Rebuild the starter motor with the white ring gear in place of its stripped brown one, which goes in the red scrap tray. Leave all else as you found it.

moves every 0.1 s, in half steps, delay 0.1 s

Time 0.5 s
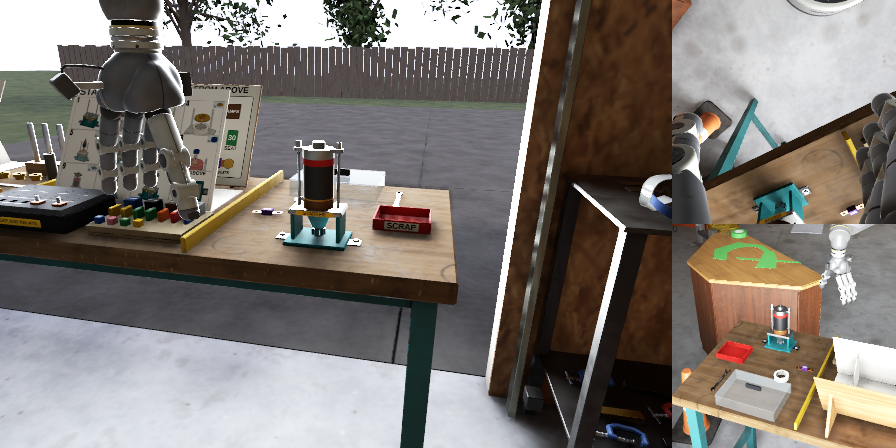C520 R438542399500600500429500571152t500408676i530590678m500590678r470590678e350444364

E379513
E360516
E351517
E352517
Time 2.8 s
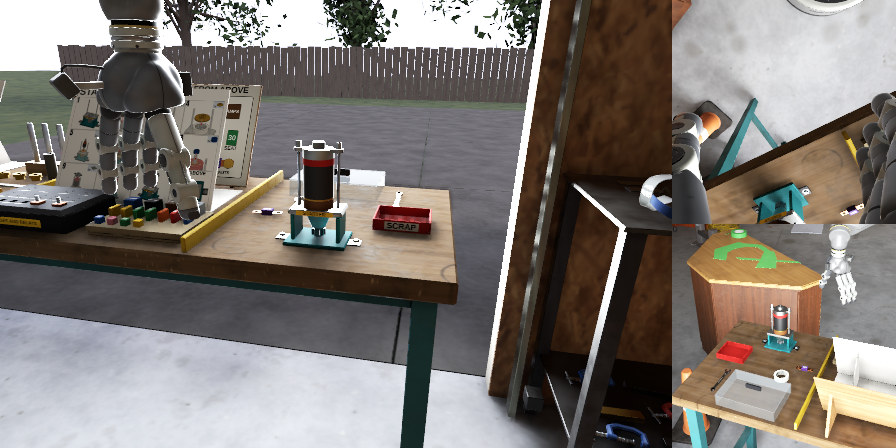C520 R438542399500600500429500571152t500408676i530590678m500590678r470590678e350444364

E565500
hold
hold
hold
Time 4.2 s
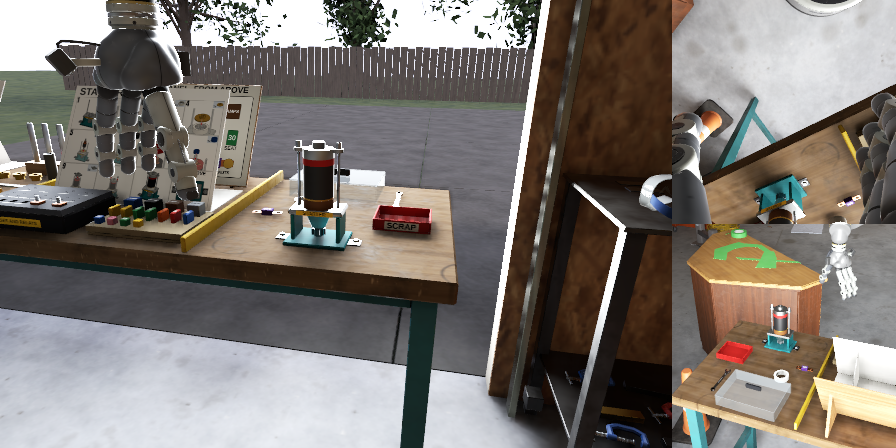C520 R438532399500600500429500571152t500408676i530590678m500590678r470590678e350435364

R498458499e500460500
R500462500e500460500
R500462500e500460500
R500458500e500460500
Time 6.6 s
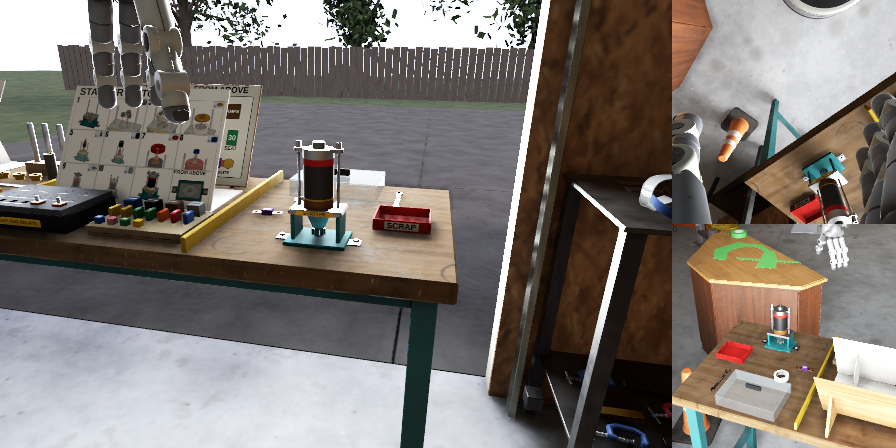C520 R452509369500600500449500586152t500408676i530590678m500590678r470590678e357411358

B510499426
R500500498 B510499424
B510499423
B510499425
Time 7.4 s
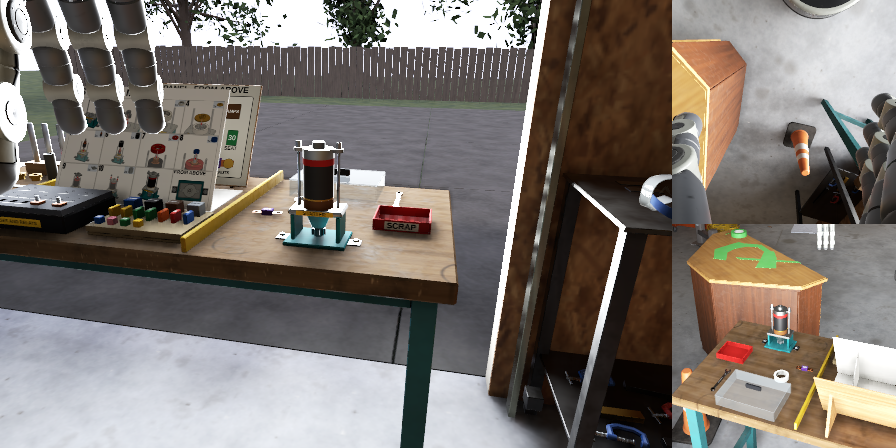C520 R457509315500600500489500599152t500408676i530590678m500590678r470590678e367411342

R500500502 B506500454
B505500463
B504500474
R499498503 B502500485
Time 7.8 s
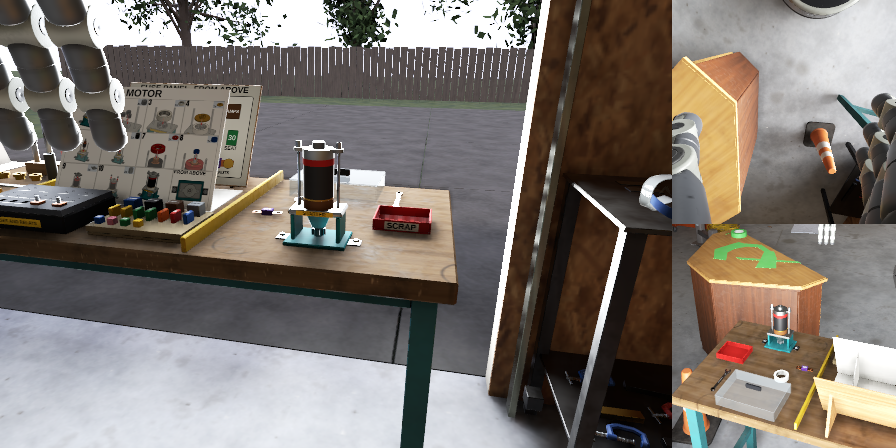C520 R455509300500600500500500600152t500408676i530590678m500590678r470590678e368411337

R499498504 B502500495
B509500500
B521500501
B534500500
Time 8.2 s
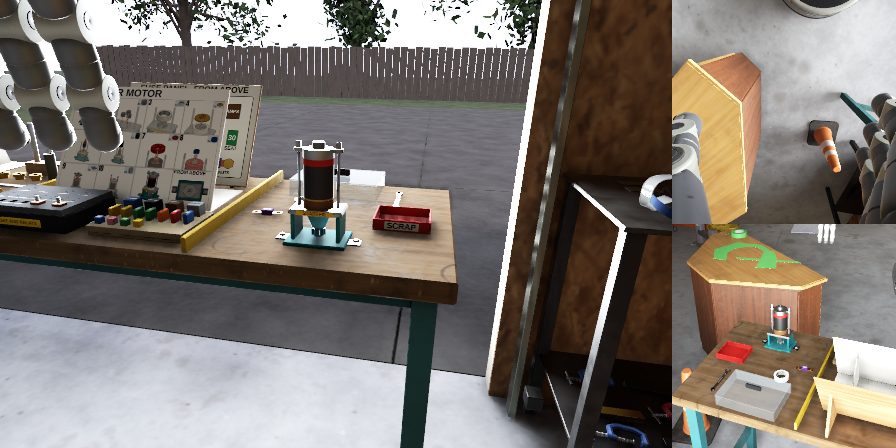C520 R458509299500600500501500600152t500408676i530590678m500590678r470590678e372411337

B544500500
B552500500
R502500499 B558500500
B562500500
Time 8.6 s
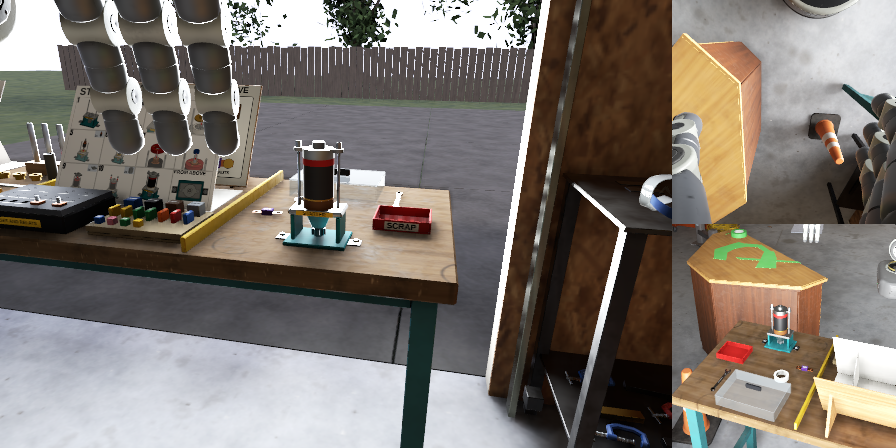C520 R481509299500600500501500600152t500408676i530590678m500590678r470590678e394411337

B563500500
B561500499
B555500499
B548500499
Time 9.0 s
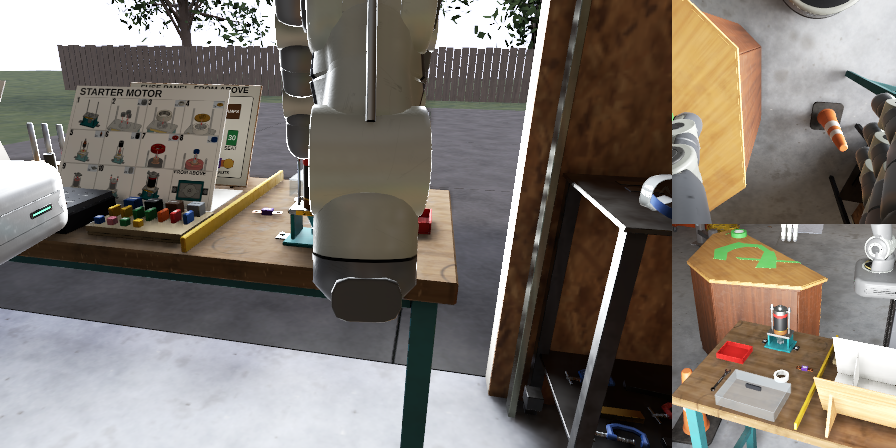C520 R510509298500600500502500600152t500408676i530590678m500590678r470590678e421411336

B539500500
B528500500
B515500500
B505500501
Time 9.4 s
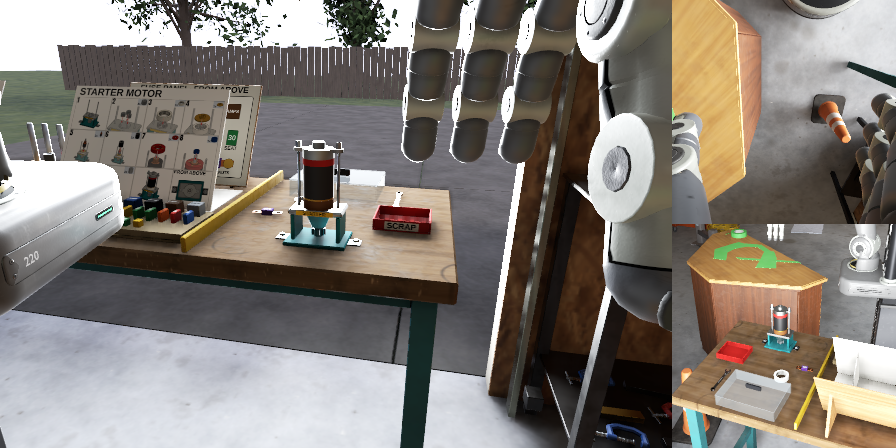C520 R521509298500600500501500600152t500408676i530590678m500590678r470590678e434411336

B501500507
B502500517
B503500527
B505500536
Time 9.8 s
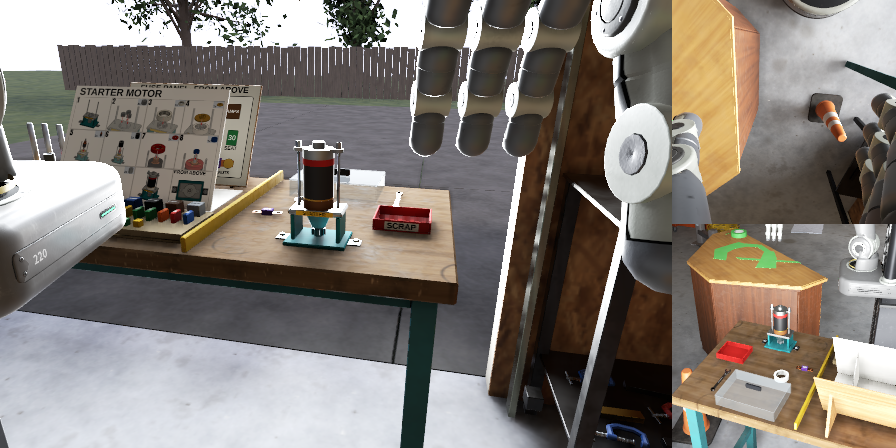C520 R524509306500600500495500600152t500408676i530590678m500590678r470590678e435411338

R499500503 B506500544
B507500552
R501500504 B508500558
B509501565
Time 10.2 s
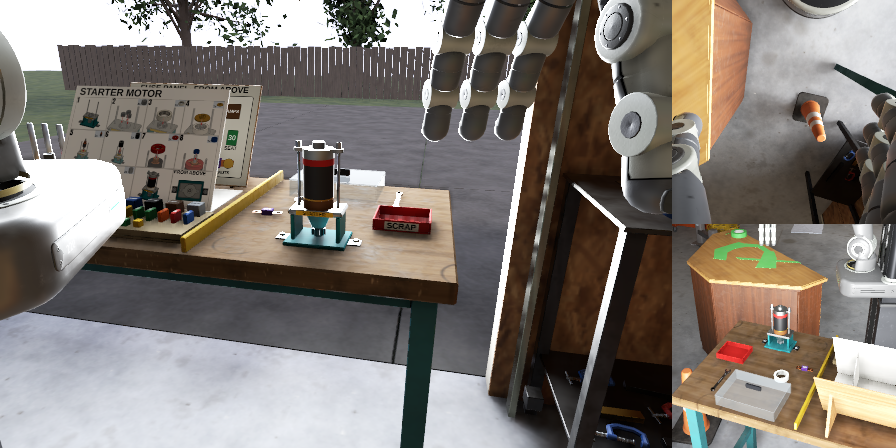C520 R533509328500600500479500598152t500408676i530590678m500590678r470590678e439411345

B509501570
B510501574
R500500500 B511501576
B511501579
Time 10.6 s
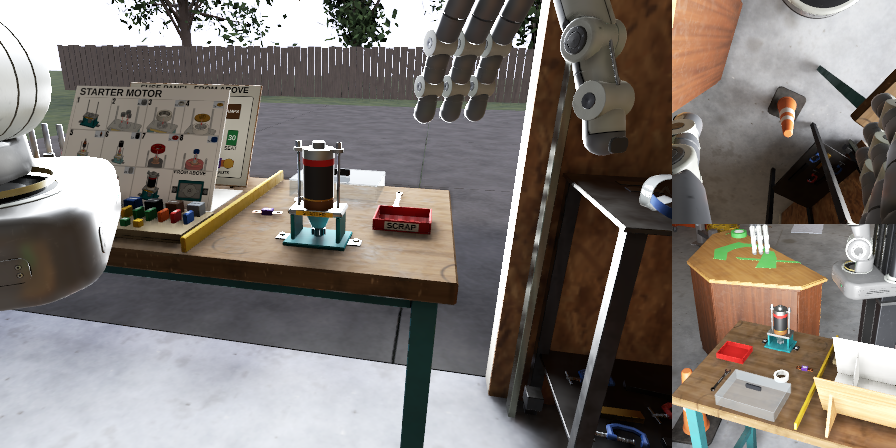C520 R538509361500600500457500590152t500408676i530590678m500590678r470590678e443411356

B511501579
B511501579
B510501577
B510501575
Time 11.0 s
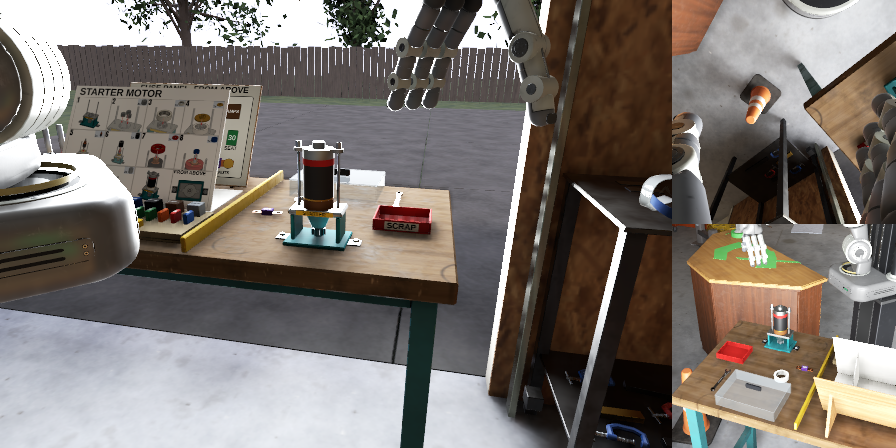C520 R536509392500600500439500579152t500408676i530590678m500590678r470590678e445411368

B510501571
B509501566
B508501560
B507501553
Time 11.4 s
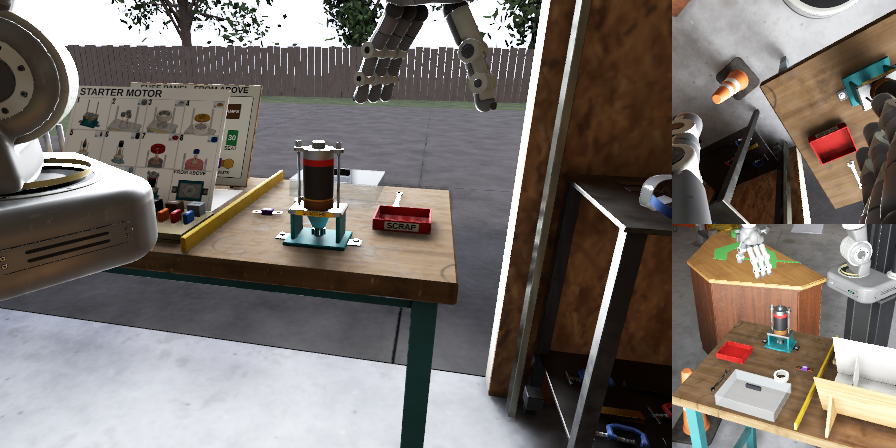C520 R528509421500600500424500565152t500408676i530590678m500590678r470590678e443411378

B506501546
R501500498 B505501538
B504500529
B503500520
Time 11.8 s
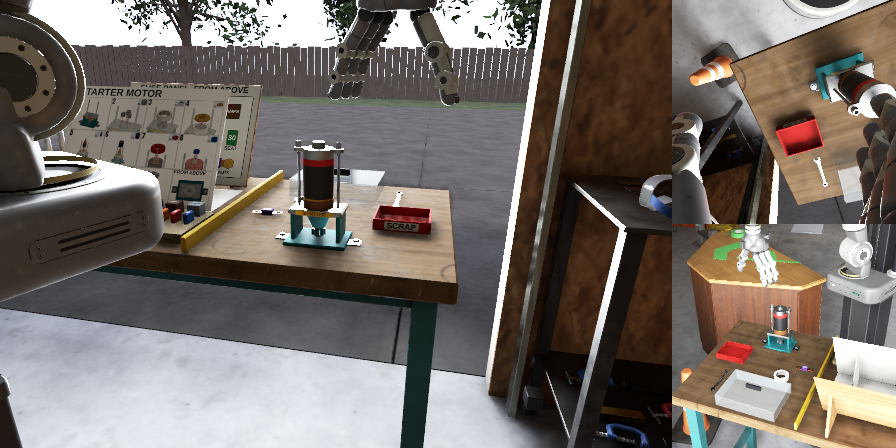C520 R520509436500600500417500555152t500408676i530590678m500590678r470590678e442411384

R501500498 B502500511
R501500498
hold
hold
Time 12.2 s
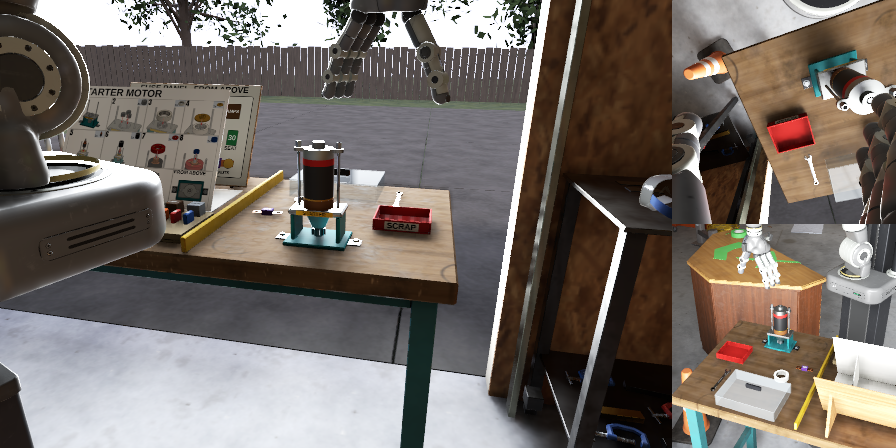C520 R519509439500600500416500554152t500408676i530590678m500590678r470590678e441411385

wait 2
Ri500502499r500502499
Ri500511495r500511495
Ri500517491r500517491
Ri500523487r500523487
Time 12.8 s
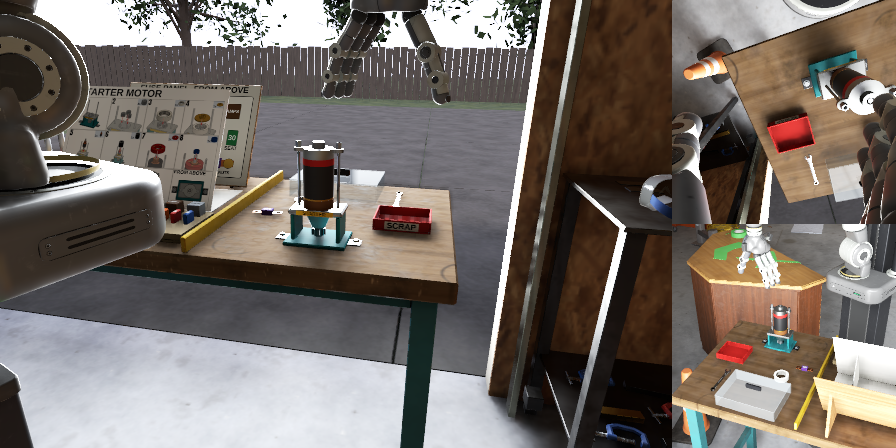C520 R519509439500600500416500554152t500408676i530596676m500590678r470596676e441411385

Ri500521487r500521487
Ri500518487r500518487
hold
hold
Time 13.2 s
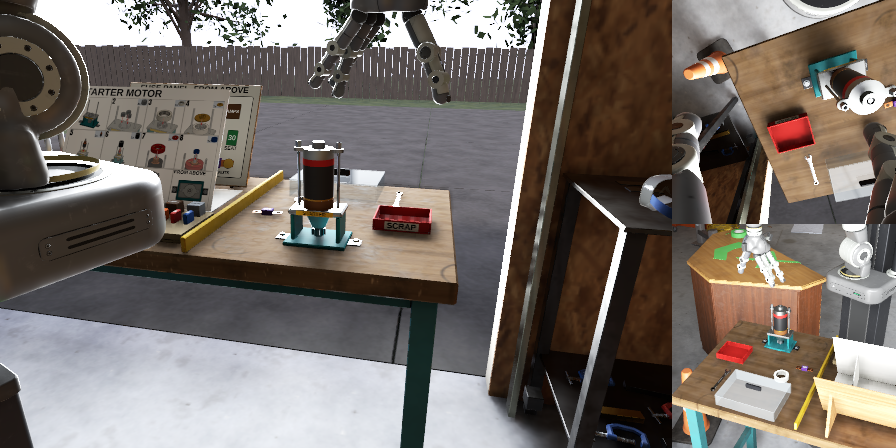C520 R519509439500600500416500554152t500407676i530622659m500590678r470622659e441411385

Ri500503497r500503497
R493500502500514500500t500509500m500492500
R478500508500538500500t500512500m500488500r500502498
R466500514500560500500t500511500m500489500
R457500517500574500500t500509499m500490499
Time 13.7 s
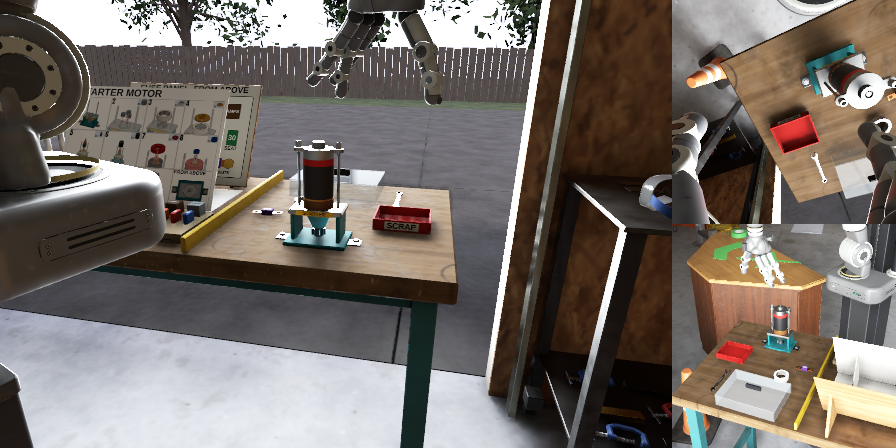C520 R515509441500600500433500574137t500418677i530622660m500579679r470622660e439410385

R452500519500582500500t500508499i500503497m500489499r500503497
R452498519500584500500t500507499m500489499
R452498519500584500500t500506500m500488500
R452500519502584501500t500507500m500487500
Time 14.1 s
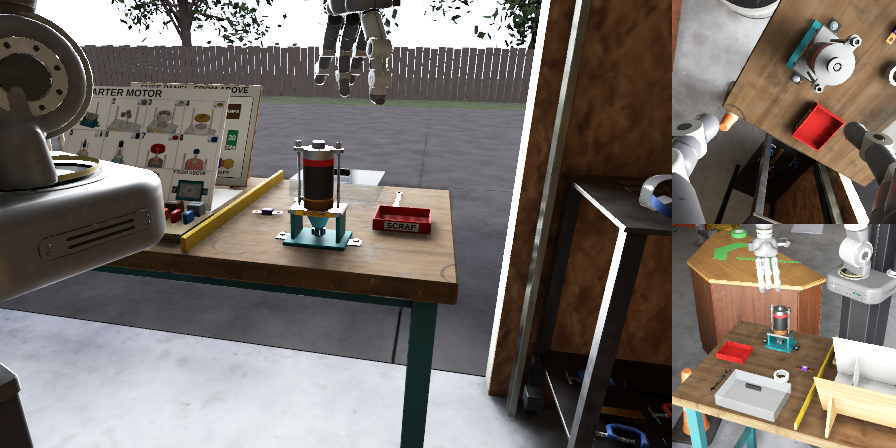C520 R505509445501600500491500600115t500427676i530621660m500565678r470621660e434409383

R454500520502584501500t500508500m500487500
R455500518499578502500t500509500m500487500
R459498517499568502500t500509500m500487500
R470500512502552501500t500509500m500488500
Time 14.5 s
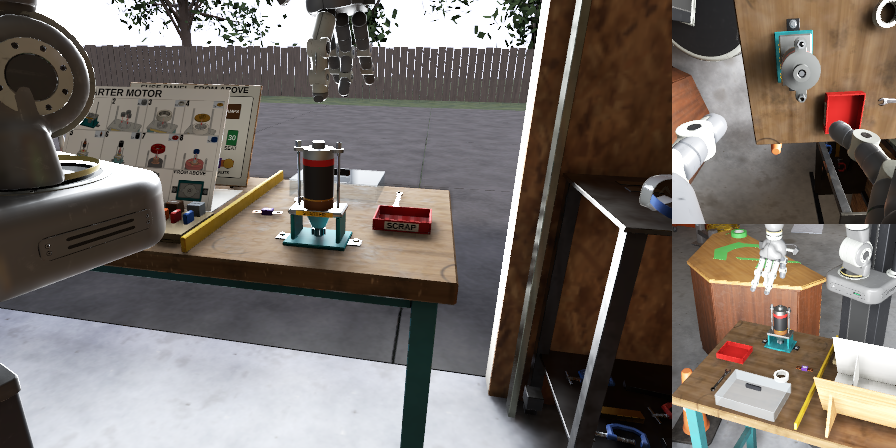C520 R495509449500600499549500587090t500435676i530621660m500549678r470621660e430409381

R486500505502526501500t500509500m500488500
Rt500510500m500488500
R502500501500500500500t500510500m500488500
Rt500510500m500488500
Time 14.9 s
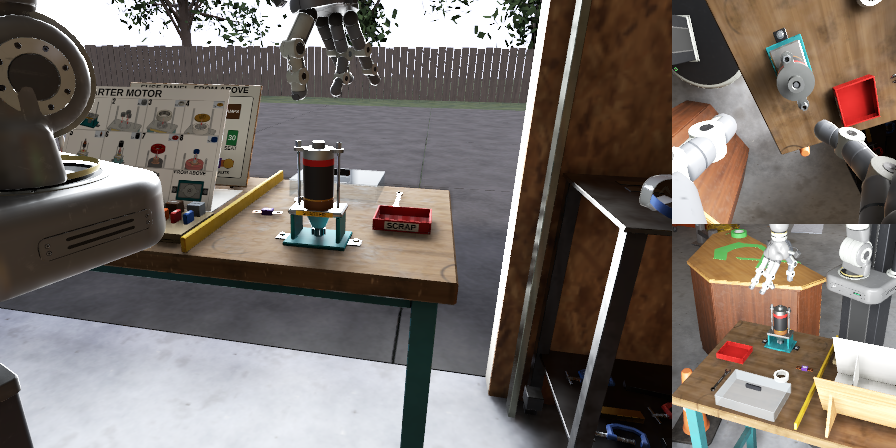C520 R493509449500600500559500581069t500444676i530621660m500537678r470621660e429408381

Rt500511500m500488500
Rt500512500m500489500
Rt500512500m500495500
Rt500512500m500495500
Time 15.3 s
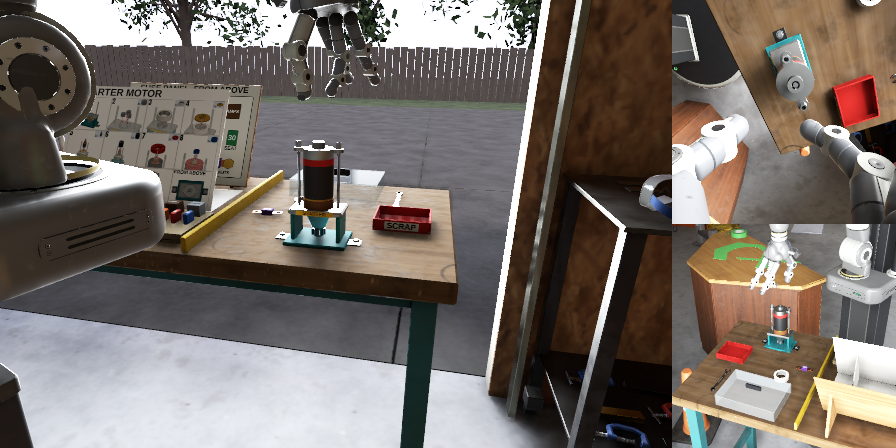C520 R493509450500600500559500581040t500458676i530621660m500522678r470621660e429408381

Rt500512500
Rt500513499
Rt500513500
Rt500502499i500503497m500495499
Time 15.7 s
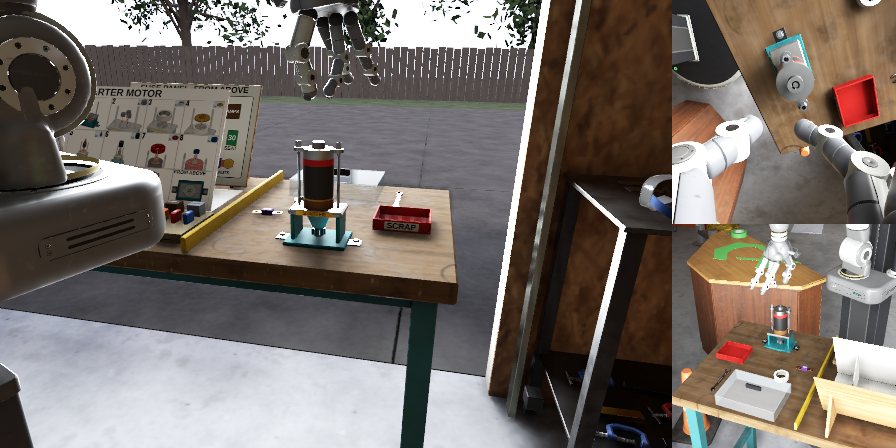C520 R493509450500600500559500581024t500472676i530621660m500519678r470621660e429408381

Rt500507497i500501499m500486495r500501499
R500500500500502500500t500502500i500504497m500499500r500504496
R495506504500528500500t500507499i500502498m500495498r500502498
R489514507500558500500t500498502i500504496m500508503r500505496
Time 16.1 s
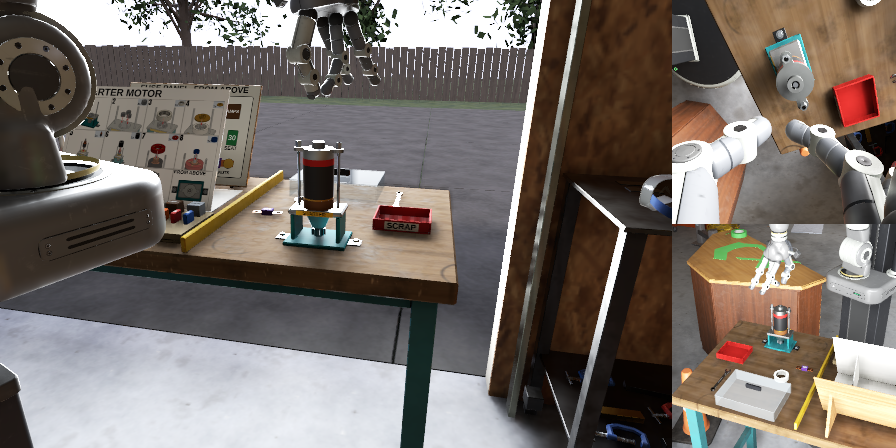C520 R493510450500600500566500575012t500477675i530622659m500513676r470620661e429408381

R485518509500576500500t500499500i500502498m500503501
R484520511500584500500t500501501i500502498m500506502
R484520511500588500500r500504496
R484520511500588500500r500503497
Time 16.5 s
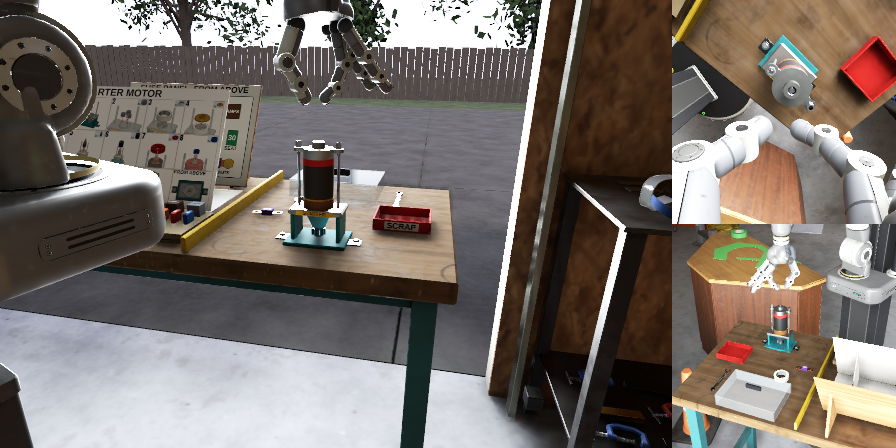C520 R490513452500600500595500531016t500477676i530624657m500517678r470622659e430409383

R486520512501586498500t500501500
R486520512501586498500r500504496
R484520511500586500500
R484520511500588500500
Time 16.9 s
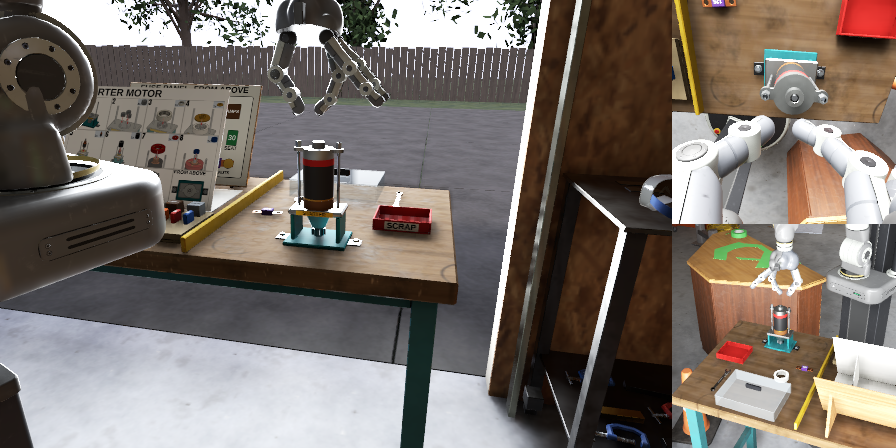C520 R486518455500600499590500457016t500479676i530625657m500518678r470622659e430409384

R484520511500588500500
R484518511501584498500
R487518510501578498500
R488516509500566500500
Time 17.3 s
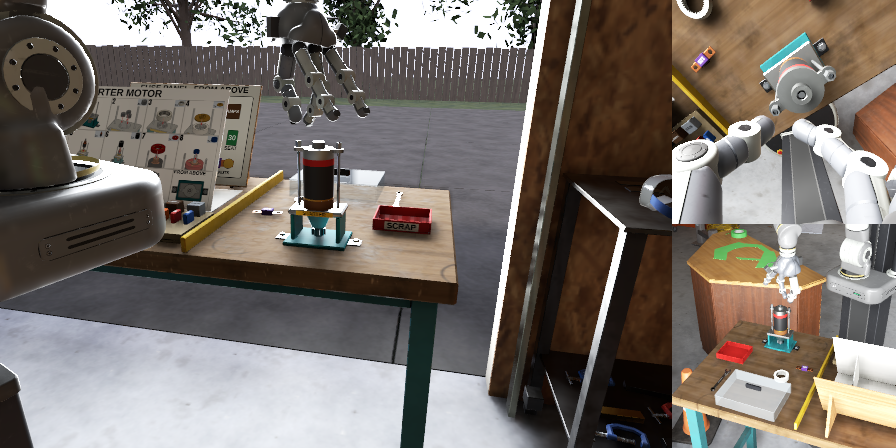C520 R483523457500600500546499411016t500479676i530625657m500518678r470622659e430409386

R494508505502536501500
hold
hold
hold
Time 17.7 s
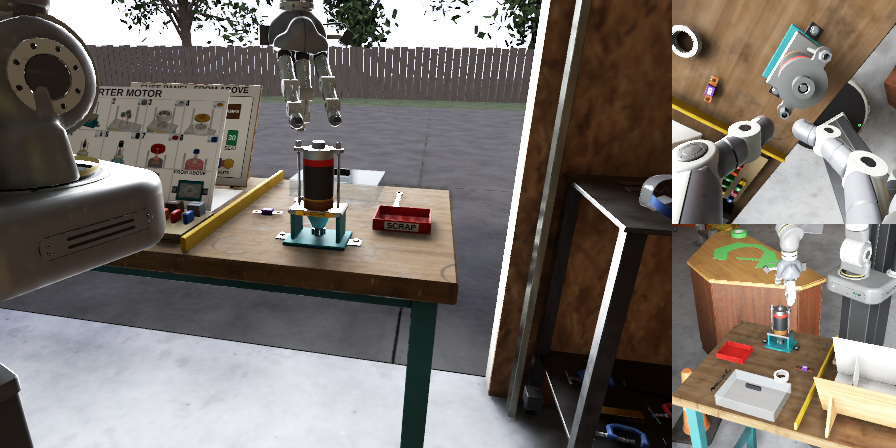C520 R482524458500600500531500405016t500479676i530625657m500518678r470622659e430409387

R502516501
R503532500
R501534498
R500526500
